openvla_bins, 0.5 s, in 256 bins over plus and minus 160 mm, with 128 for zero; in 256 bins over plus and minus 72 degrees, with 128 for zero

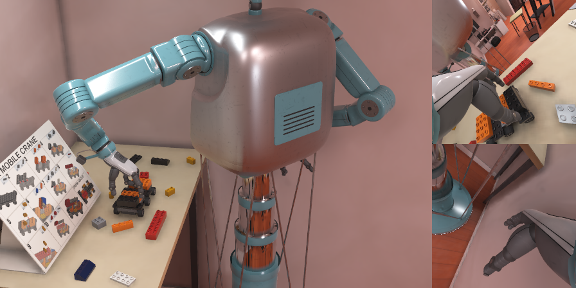R 300 98 2009, 42 83 37, -78 11 62, 96, tips 15 -12 123, 21 106 124, 4 106 125. L -277 153 1704, 1 89 45, -98 -7 17, 50, tips 15 -3 125, 15 -92 126, 6 -44 67. Base. Camera 982, -1 -89 -45

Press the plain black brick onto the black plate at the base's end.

128 128 128 128 128 128 255 128 128 128 128 128 128 128 128 128 128 127 128 128 128 128 130 128 126 128 128 132 128 128 128 132 128 128 128
